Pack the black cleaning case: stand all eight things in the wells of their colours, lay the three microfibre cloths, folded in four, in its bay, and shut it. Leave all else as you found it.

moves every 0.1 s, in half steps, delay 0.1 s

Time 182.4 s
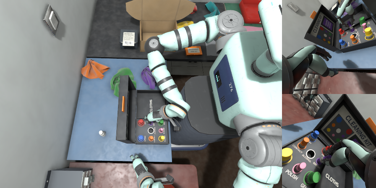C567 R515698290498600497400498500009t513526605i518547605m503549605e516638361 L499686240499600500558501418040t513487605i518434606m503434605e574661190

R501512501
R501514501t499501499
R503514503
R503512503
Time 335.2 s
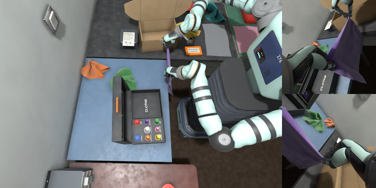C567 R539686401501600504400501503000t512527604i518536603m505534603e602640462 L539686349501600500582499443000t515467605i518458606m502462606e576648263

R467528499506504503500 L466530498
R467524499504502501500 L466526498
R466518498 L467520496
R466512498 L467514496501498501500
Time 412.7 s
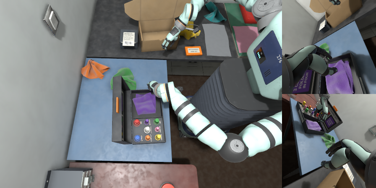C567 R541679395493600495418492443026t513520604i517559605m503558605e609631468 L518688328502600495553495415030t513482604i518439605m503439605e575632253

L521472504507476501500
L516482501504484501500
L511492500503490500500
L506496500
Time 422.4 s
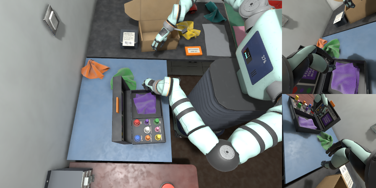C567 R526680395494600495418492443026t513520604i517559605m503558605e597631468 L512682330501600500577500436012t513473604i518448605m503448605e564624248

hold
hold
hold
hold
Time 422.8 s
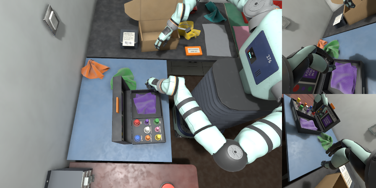C567 R530678395493600495418491443026t513520604i517559605m503558605e597631468 L516680330499600500577501436012t513473604i518448605m503448605e565624249

hold
hold
hold
R493506496t500496500i500504500m500504500 L499504504500498500500t500504500i500496500m500496500
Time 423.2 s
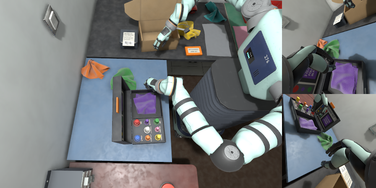C567 R529679395493600495418492443026t513520604i517559605m503558605e597631468 L515681330500600501577501436012t513473604i518448605m503448605e565624248

R481512493 L492510512499494501500t500510500i500490500m500490500
R467520488499500499500 L486514520497490503500
R456528483 L481516529497484506500
R444534480499500499500 L475520540496478507500
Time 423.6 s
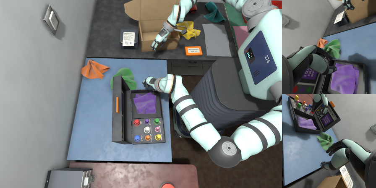C567 R526680394494600495418492443032t512517604i517562605m503562606e594634466 L514682332499600500579500439023t513478604i518443605m503443605e563625252

R434536476497500497500 L471526547496476507500
R430540475497502497500 L469528550495474509500
R430540475499502499500 L467530549495474509500
R430540475499500499500 L466536539495476509500
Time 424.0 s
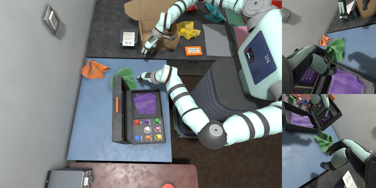C567 R511689389497600493418493443034t512516604i517563605m503562606e584641457 L506688342495600495589502455032t513483604i518439605m503438605e558630267

R430540475499500499500 L465544525495480509500
R429540473499502499500 L465552511493484507500
R430538475 L466558501493486504500
R439534477499500501500 L469554495494490503500
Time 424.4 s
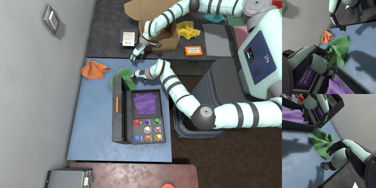C567 R494698383500600491418495443034t512516604i517563605m503562606e573647442 L498697348492599489595504469032t513483604i518439605m503438605e558636282

R449530481499500501500 L474544495496492504500
R464520485500502500500 L484530496496494504500
R479512491 L493518496
R493506496
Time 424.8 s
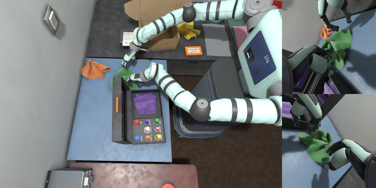C567 R483704379501599490418495444034t512516604i517563605m503562606e567650428 L491707348491598485597505476032t513483604i518439605m503438605e559642290

L501502499
hold
hold
hold
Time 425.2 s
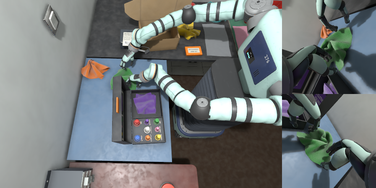C567 R481705379501600490417495444034t512516604i517563605m503562606e566650426 L491707348491598484597505476032t513483604i518439605m503438605e560642291

hold
hold
L501500499
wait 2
R501504499 L501504499
R501508499 L501506499
R501512499 L501510499
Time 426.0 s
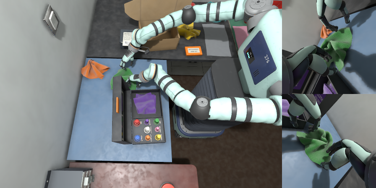C567 R481706379500600490417495444034t512516604i517563605m503562606e566651425 L490708348491598484597505476032t513483604i518439605m503438605e560643291

R501518499 L501514499
R500524500 L504518498
R500528500 L504520498
R500528500 L501522499
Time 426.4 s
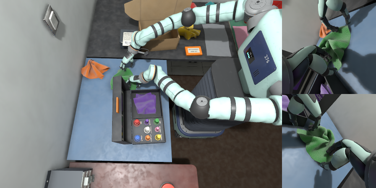C567 R481709379501600490417495444034t512516604i517563605m503562606e566652423 L490711348491598484597505476032t513483604i518439605m503438605e560644292

R499526501 L501520499
R501520499 L503516500
R501512499 L503512497
R501508499 L503508497
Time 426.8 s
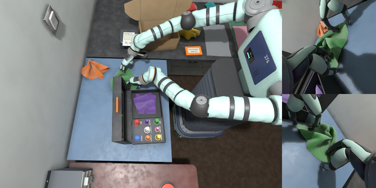C567 R480715379501600490417495444034t512516604i517563605m503562606e566654419 L490715348491598484597505476032t513483604i518439605m503438605e562647295

R501506499 L503506497
R501504499 L503506497
L501506499
L501506499
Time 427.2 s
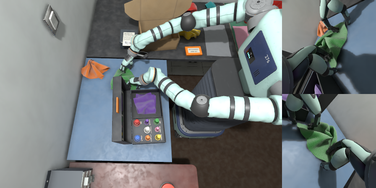C567 R480716379500600490417495444034t513516604i517563605m503562605e565655417 L490716348490598484597506476032t513483604i518438605m503438605e562647295

hold
Rm500501500
R503504497
Rt500503500i500497500m500497500 Lt500497500i500503500m500503500
R501504499t500505500i500495500m500495500 L501506499t500495500i500505500m500505500
R500504497i500495500 Lm500505500
R498504496i500495500m500495500 L499506499t501495500i500505500m500505500
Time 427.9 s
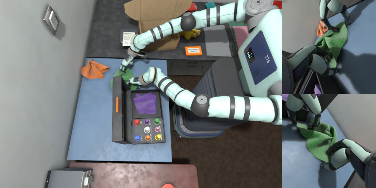C567 R480716379500600490417495444031t512516604i517560605m503560605e565655416 L490716348491598484597505476030t512482604i518440605m503440605e562647295

Rt500504500i500495500m500495500 L499506499t501496500i500505500m500505500
R500504497t500504500i500495500m500495500 L499506499t501496500i500505500m500505500
R500504497t500505500i500494500m500495500 L499506499t501495500i500506500m500505500
R500504497t500505500i500494500m500495500 Lt500496500i500506500m500505500
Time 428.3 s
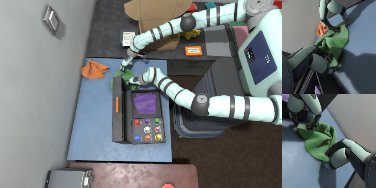C567 R479716379500600490417495444022t513520604i517554606m503554605e565654415 L489716348490598484597506476020t512478604i518444606m503446605e562647296

R498504496t500505500i500494500m500496500 L501506499t500496500i500506500m500505500
Rt500505500i500494500m500496500 L499506499t500496500i500507500m500506500
R501504496t500506500i500494500m500496501 Lt500495500i500507499m500506500
Rt500506500i500494500m500496501 L501508499t500495500i500508499m500506500
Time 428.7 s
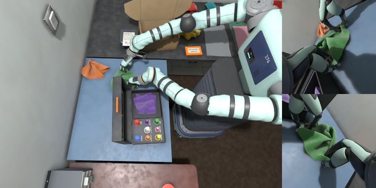C567 R478716378500600490417495444013t513523605i517548606m503549605e564654414 L489716348490598485597506476010t513473605i517449606m503452606e562647297

R500506497t500506500i500493499m500496501 L501508499t500495500i500508499m500506500
Rt500506500i500494498m500495500 Lt500495500i500501500m500506500
Rt500507499i500495498m500495500 Lt500495500
Rt500508499m500501500 Lt500494500
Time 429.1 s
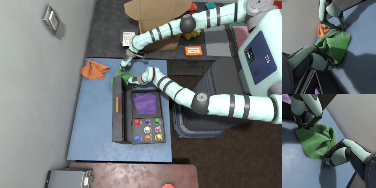C567 R478716378500600490417495444003t513528605i518542605m503545605e564653412 L488716348490598485597506476000t513469605i518455606m503459606e562647298

Rt500509497i500496498m500499499 Lt500494500
Rt501519494i499490496m501495498 Lt500493499
Rt502527488i497484492m501492496 Lt500493497i500505498m501503498
Rt503528487m501491496 Lt501483493i499512496m501506496
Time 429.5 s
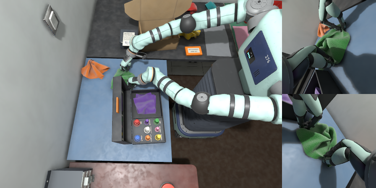C567 R478716378500600490417495444000t513529605i518540605m503544605e564653412 L488716348490598484597506476000t513465605i517454606m503461606e562647298

Lt502476489i499518493m501509495
Lt503476489i499517493m501509495
Li499517492
Rt503527488
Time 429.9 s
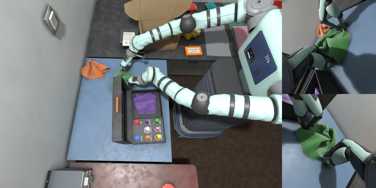C567 R478716378500600490417495444000t513530605i519539604m505541604e564654412 L488716348490598484597506476000t513460604i517456606m504462605e562647298

Ri497484492
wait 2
R503504500 L503506500
R503502500 L503504500
R503498500 L503500500
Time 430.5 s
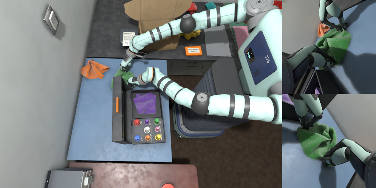C567 R478716378500600490417495444000t512530605i518539604m505541604e564654412 L488716348490598484597506476000t513458604i519457605m504462605e562647298

R503494500 L504496498
R506488500 L504490498
R508484500 L506486500e494484497
R511482503 L510484498t503479489
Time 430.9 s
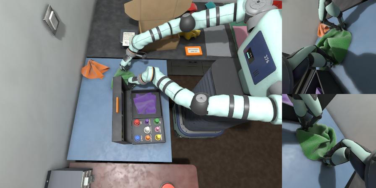C567 R478715378501600490417495444000t512530605i518539604m505541604e564653415 L488715348491598484597505476000t513458604i519457605m504462605e562647297

R517482505 L514482500
R521480507 L517480500
R523480508 L517480500
R521482507 L517482500
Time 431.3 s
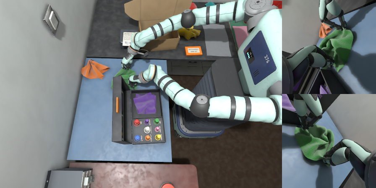C567 R480710379500600490417495444000t512530605i518539605m505541604e566653422 L490710348490598484597506476000t513458604i519457605m504462605e560643293

R517484505 L514484500
R513490504 L510490498t500505501i499500500m499496500
R510494501 L507494498
Lt500503501
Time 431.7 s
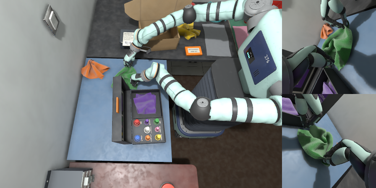C567 R484707381500600490417495444000t512530605i518539605m505541604e568652429 L493707348490598484597506476000t513458604i519457605m504462605e559642290

Lt500497499i498505498m500499500
Lt500500499i499503499m500499500
Lt500501499
Li500503499
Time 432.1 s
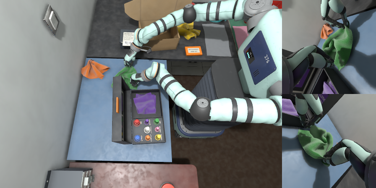C567 R484706381500600490417495444000t512530605i518539605m505541604e568652429 L493706348491598484597505476000t512461604i518455606m503460605e559641290

Lt500499499i500504499
hold
hold
R507498501 L504500498
R510494504 L507498498t500505501i500498500m499493502
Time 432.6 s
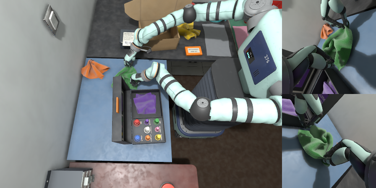C567 R484706381500600490417495444000t512530605i518539605m505541604e568652429 L493706349491598484597505476000t513461603i519455606m503460604e559641290

R516488507501504501500e505486521 L510494498503504500500t499517501i501487501m499483502
R523484511503506503500 L511490497504508498500t499524501i501480501m499479502
R527478515504506501500 L513486495504508498500t500521500i500482499m500485499
R530476515504506501500 L517484497504510498500i499490499m501489500
